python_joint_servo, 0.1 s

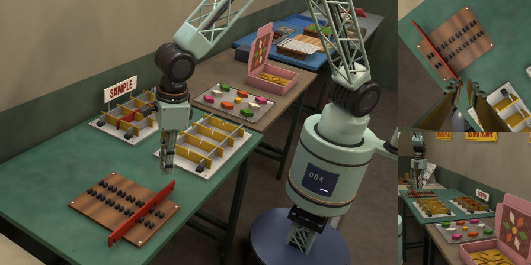R joints 31 35 104 -1 42 14, 664 -393 929, -2 0 -100, -70 -71 2, 18. Torso joints 58. Base. Camera 1462 109 1635, -76 -39 -52, -51 85 12
arm.servo_j([0.549, 0.610, 1.817, -0.020, 0.730, 0.242])
arm.gripper.move(0.018)
torso.move(0.058)
base.move(0.000, 0.000, 0.000)

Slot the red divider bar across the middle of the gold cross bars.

arm.servo_j([0.522, 0.640, 1.751, 0.000, 0.755, 0.093])
